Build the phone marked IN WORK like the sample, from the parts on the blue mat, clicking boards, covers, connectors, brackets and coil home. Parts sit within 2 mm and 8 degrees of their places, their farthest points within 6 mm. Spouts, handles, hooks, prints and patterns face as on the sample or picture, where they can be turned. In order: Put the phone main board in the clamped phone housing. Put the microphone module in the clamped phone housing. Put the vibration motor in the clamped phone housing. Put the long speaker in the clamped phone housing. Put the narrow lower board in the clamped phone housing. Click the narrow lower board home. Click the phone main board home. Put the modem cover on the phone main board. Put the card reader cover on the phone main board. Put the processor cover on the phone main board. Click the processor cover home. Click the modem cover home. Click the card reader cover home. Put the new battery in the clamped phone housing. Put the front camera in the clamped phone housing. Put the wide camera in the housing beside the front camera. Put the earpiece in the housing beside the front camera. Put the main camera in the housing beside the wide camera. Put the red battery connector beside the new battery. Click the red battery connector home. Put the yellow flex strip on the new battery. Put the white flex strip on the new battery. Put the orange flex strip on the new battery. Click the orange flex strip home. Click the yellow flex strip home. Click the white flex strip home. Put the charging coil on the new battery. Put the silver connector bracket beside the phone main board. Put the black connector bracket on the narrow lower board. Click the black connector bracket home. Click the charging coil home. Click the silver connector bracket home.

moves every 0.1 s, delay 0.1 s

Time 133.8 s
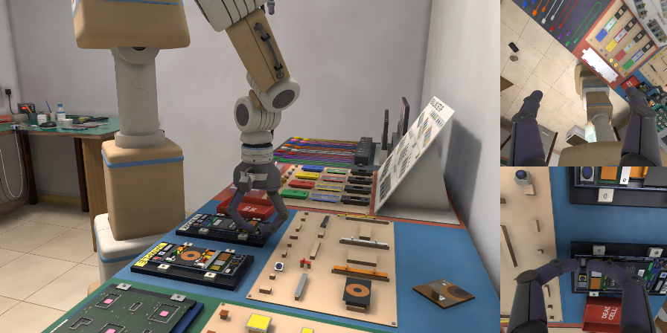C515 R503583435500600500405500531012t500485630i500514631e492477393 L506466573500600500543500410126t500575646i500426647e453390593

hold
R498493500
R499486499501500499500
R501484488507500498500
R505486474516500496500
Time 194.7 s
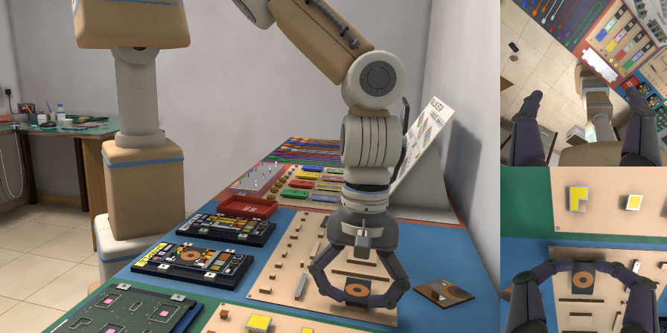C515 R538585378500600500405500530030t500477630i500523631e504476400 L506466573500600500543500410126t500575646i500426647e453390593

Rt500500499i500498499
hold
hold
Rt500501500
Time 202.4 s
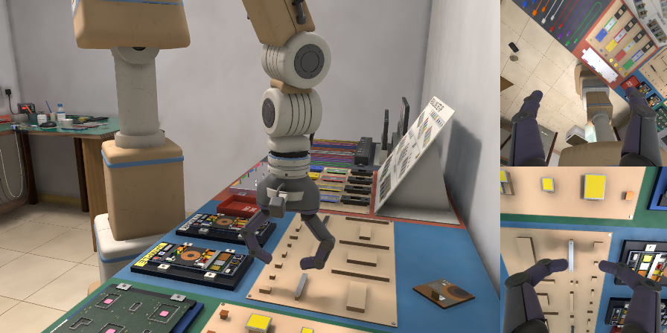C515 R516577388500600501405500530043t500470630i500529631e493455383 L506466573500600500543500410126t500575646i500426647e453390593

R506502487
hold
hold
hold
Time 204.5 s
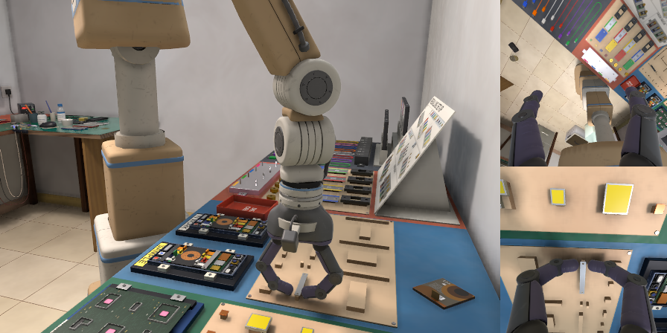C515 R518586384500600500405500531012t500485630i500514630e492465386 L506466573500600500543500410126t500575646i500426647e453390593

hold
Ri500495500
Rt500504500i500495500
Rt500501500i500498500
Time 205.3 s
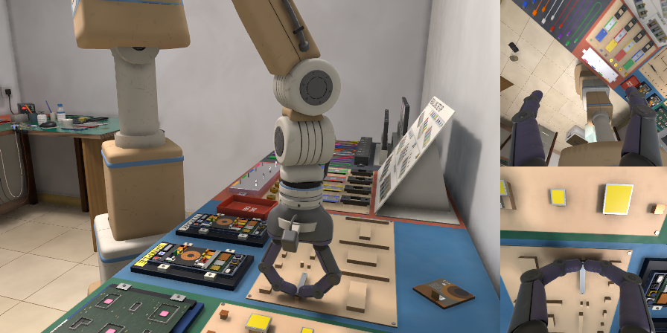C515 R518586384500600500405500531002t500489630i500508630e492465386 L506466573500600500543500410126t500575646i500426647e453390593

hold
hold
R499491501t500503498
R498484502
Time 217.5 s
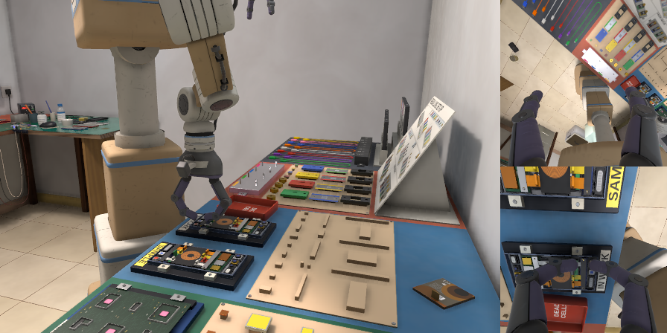C515 R475579442499600498405500531015t500484630i500516631e482481391 L506466573500600500543500410126t500575646i500426647e453390592

hold
hold
hold
R499499501500504500500t500505500i500494499
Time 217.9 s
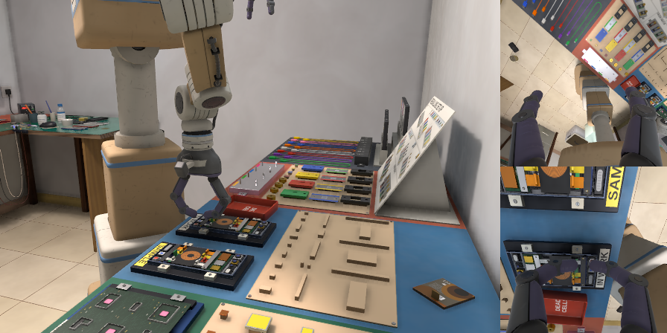C515 R475579442500600500405500531015t500484630i500516631e482480390 L506466573500600500543500410126t500575646i500426647e453390592

R499499502500509500500
R499499503500515500500t500505500
R500499503500520500500t500504500i500495500
R500499504500525500500t500503500i500495500
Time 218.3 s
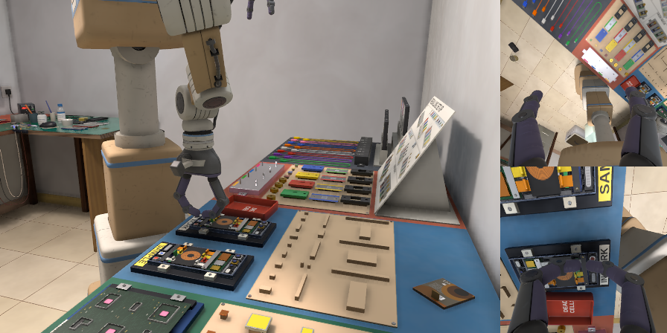C515 R475579443500600500413500550003t500490630i500510630e480481390 L506466573500600500543500410126t500575646i500426647e453390592

R501499505500529500500t500503500i500495500
R500499505500530500500t500504500i500496500
R500499505500530500500t500504500
R500499505499530500500t500503497i500494496
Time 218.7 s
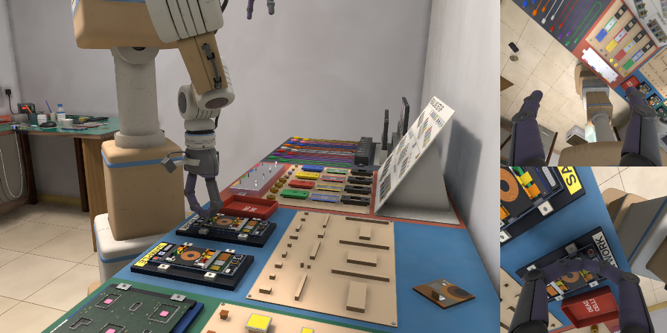C515 R476579445500600500443500582000t500493631i500506631e477483391 L506466573500600500543500410126t500575646i500426647e453390592

R500499506499530500500t500502498i500495497
R501499506500530500500
R500499505500529499500
R500499505500530499500
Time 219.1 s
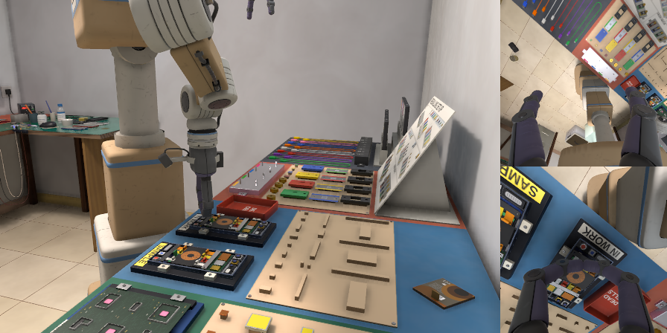C515 R476579448500600500483500598000t500493630i500505630e473486393 L506466573500600500543500410126t500575646i500426647e454390592

R500499505500530500500
R501500505500527500500t500501499i500497498
R500502504500523500500
R500506503500516500500
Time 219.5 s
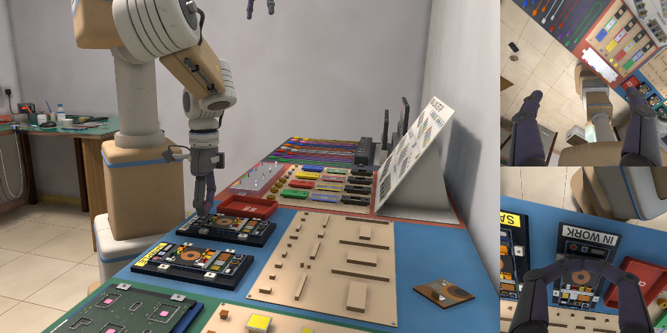C515 R477580449500600500523500597000t500492630i500505630e468488394 L506466573500600500543500410126t500575646i500426647e454390592

R499509502500509500500
R499509501
R499508501500501499500
R499507500
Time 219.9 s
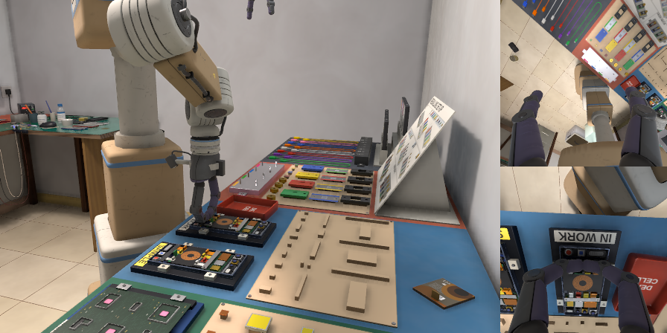C515 R477583450500600500531500595000t500492629i500505629e467490396 L506466573500600500543500410126t500575646i500426647e454390592

R499508500t500507496i500489494
R499509500t500512493i500482488
R499510500t500514492i500478486
Rt500514494
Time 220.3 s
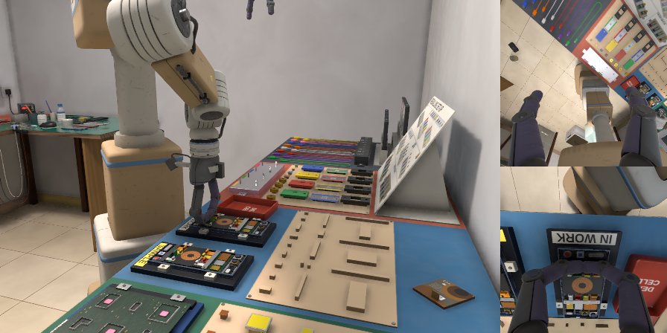C515 R477584450500600500531500595000t500493626i500504626e467490396 L506466573500600500543500410126t500575646i500426647e454390592

R499508499i500479488
R499500499
R499493499
R499491500i500478486
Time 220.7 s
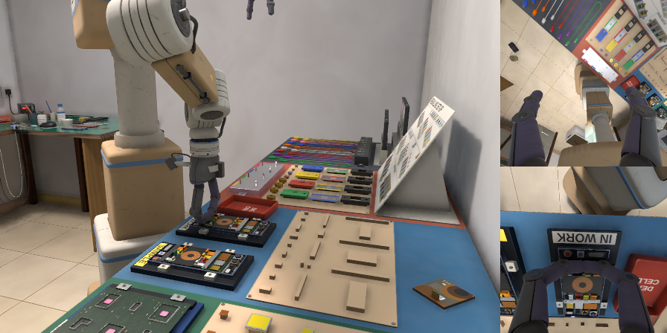C515 R477583450500600500531500595000t500494629i500504629e467490395 L506466573500600500543500410126t500575646i500426647e454390592

R499491501t500513491i500478484
R499494500
Rt500514490
hold
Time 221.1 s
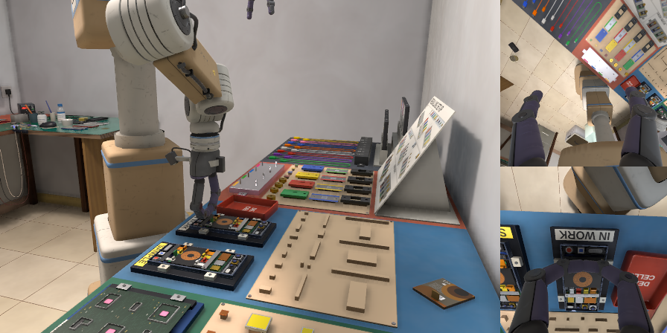C515 R477581450500600500531500595000t500494629i500504629e467489395 L506466573500600500543500410126t500575646i500426647e453390592

hold
R503496499
R509493497t500512491i500481485
R517495494t500508494i500486490
R521500492t500503497i500492495
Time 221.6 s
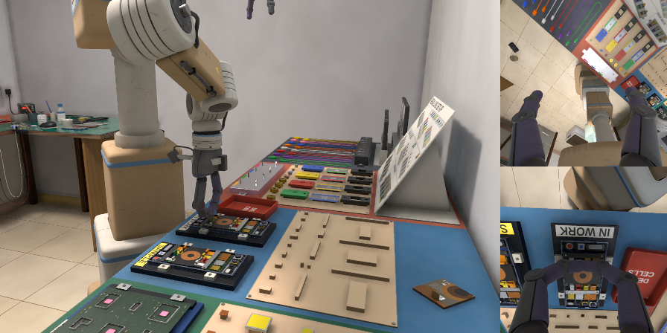C515 R480580449500600500531500595000t500494629i500504629e469489395 L506466573500600500543500410126t500575646i500426647e454390592

R516505494t500499499i500498498
R509509497t500498500i500501500
R502510500
R499508500
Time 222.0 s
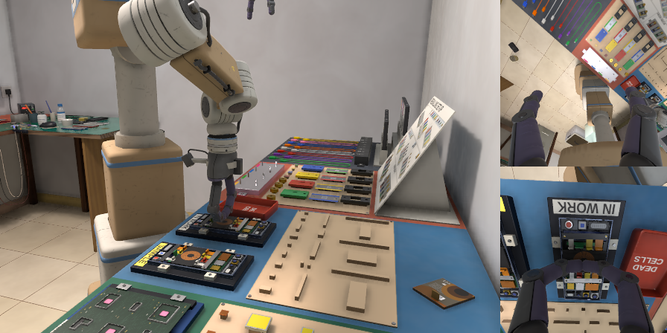C515 R487583447500600500531500595000t500491629i500505630e471490396 L506466573500600500543500410126t500575646i500426647e453390592

R499506500
R499508500t500506497i500491495
R499509500t500512494i500483489
R499510499t500514493i500480487
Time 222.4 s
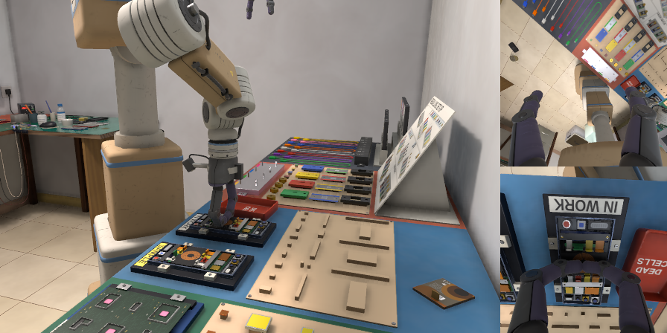C515 R487584447500600500531500595000t500492626i500504626e470490396 L506466573500600500543500410126t500575646i500426647e454390592

hold
R499508499i500480489
R499500499
R499493499t500514495
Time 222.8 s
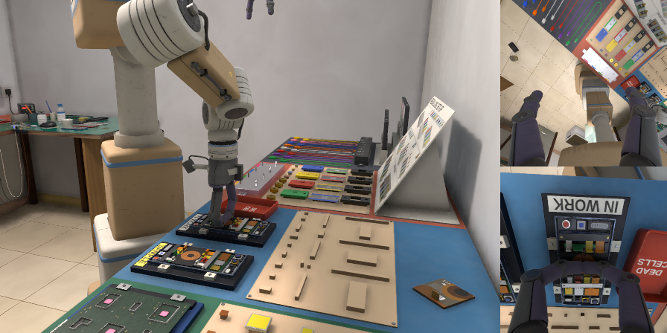C515 R487584447500600500531500595000t500493626i500504626e470490396 L506466573500600500543500410126t500575646i500426647e454390592

R499490500i500479487
R498490500t500514491i500479485
Ri500478484
hold
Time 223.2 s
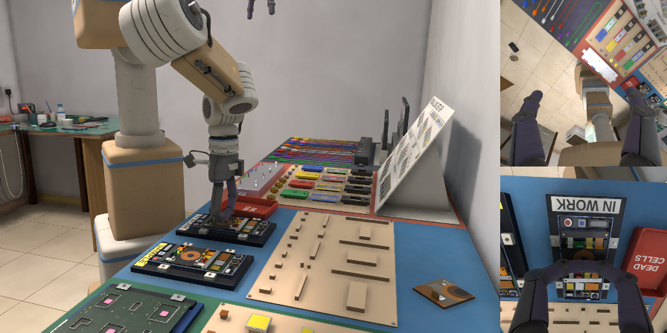C515 R487581447500600500531500595000t500494629i500504629e471489395 L506466573500600500543500410126t500575646i500426647e453390592

hold
hold
R504498499
R510498497t500510493i500483488
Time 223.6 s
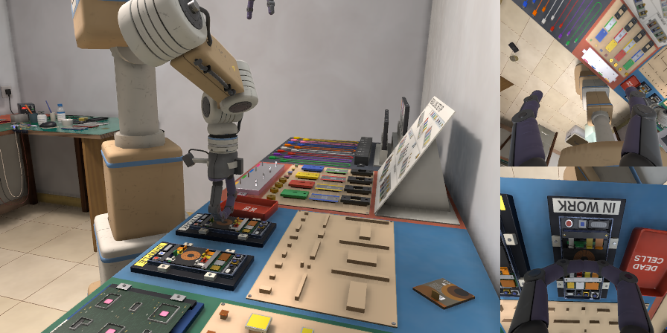C515 R487581447500600500531500595000t500494629i500504629e471489395 L506466573500600500543500410126t500575646i500426647e453390592

R516498495t500506496i500489493
R519499494t500502498i500495497
R516502494t500498500i500501500
R509505496
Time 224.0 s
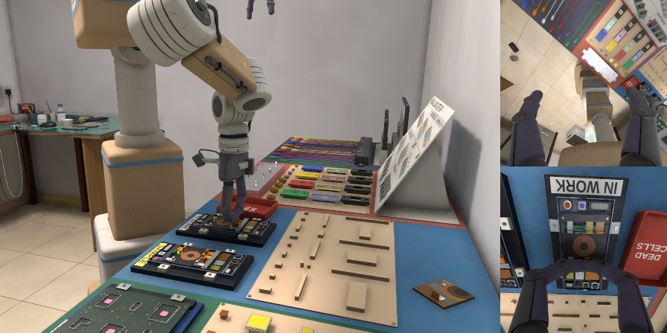C515 R494581444500600500531500595000t500492629i500504630e475489396 L506466573500600500543500410126t500575646i500426647e453390592

R503506498
R500506500
R499506501t500506496i500491494
R499507501t500511493i500483488
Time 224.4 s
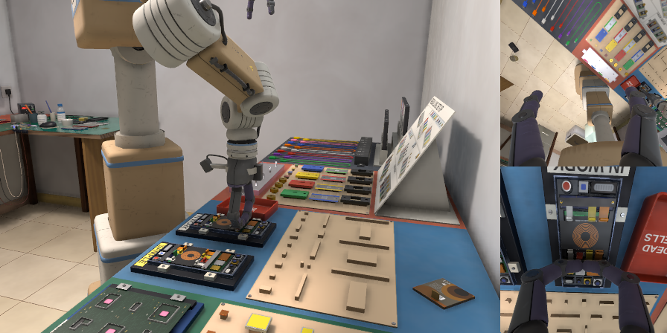C515 R496584444500600500531500595000t500491628i500505629e475489397 L506466573500600500543500410126t500575646i500426647e453390592

R498509500t500514492i500480485
R498510500t500513494i500481488
hold
Ri500480489
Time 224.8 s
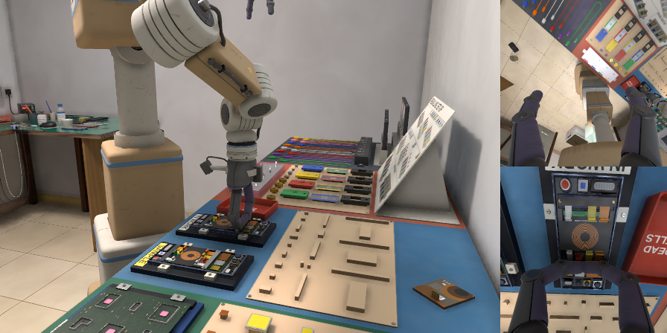C515 R496584444501600500531500595000t500493625i500504626e475489397 L506466573500600500543500410126t500575646i500426647e454390592

Rt500513495
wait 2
R498504500t500505499i500490495
R498496500t500490504i500510503
R498484500t500479505i500524504
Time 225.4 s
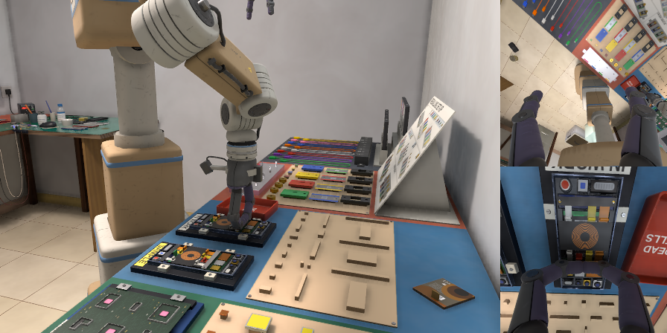C515 R496584444500600500531500595000t500493626i500504626e475490397 L506466573500600500543500410126t500575646i500426647e454390592

R498471501t500480502i500525504
R496461502t500485501i500519502
R496456502e526485495
R496459501t500497501e535481496
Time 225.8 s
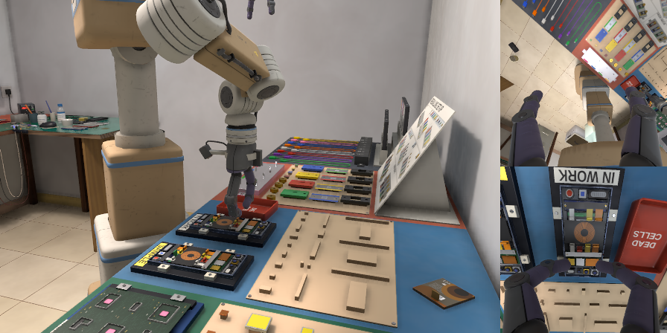C515 R495572444501600500531499595041t500471630i500528631e481485394 L506466573500600500543500410126t500575646i500426647e453390593

R496465500e535481498
R496475500e528485500
R496482500e521488501
R497490500e512493501
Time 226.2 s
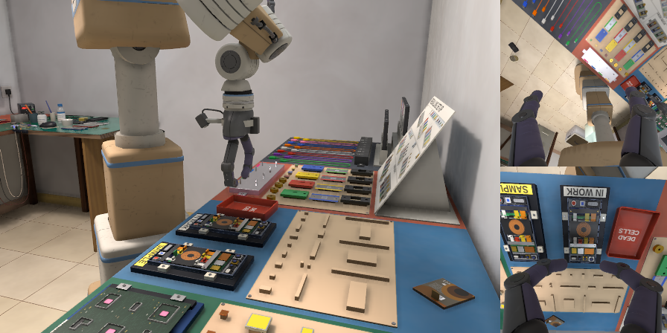C515 R494559444501600500531500595045t500469630i500531630e492478394 L506466573500600500543500410126t500575646i500426647e453390592

hold
hold
hold
hold
